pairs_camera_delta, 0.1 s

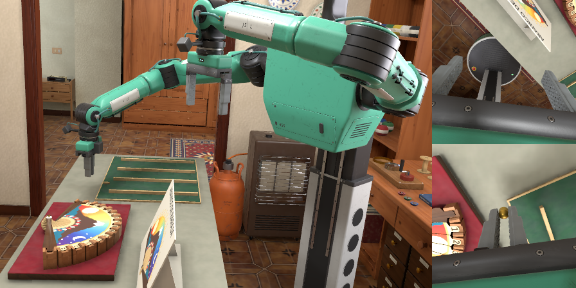R -444 99 1607, -6 96 28, 18 -26 95, 13. L -23 -94 1099, -7 96 27, -66 -25 70, 110. Base. Camera 672, 7 -96 -27

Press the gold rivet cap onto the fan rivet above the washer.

R: position x=-4 y=+15 z=-57 rotation rx=+0.0 ry=+0.0 rz=+0.1 grip=-13 | L: position x=+0 y=+0 z=+0 rotation rx=+0.1 ry=+0.0 rz=+0.0 | base forward=+0 left=+0 turn_left=+0.0
